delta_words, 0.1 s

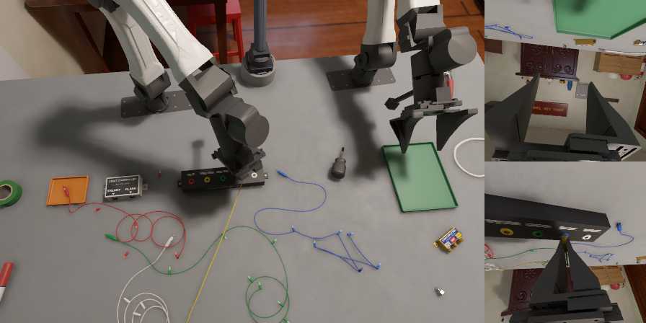R 0 667 278, 28 86 -43, 83 1 55, 6. L 410 599 315, 8 42 -90, 100 -8 6, 75. Camera 713, 1 91 42, 100 -1 0

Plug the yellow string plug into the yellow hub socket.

R right 0 close 6
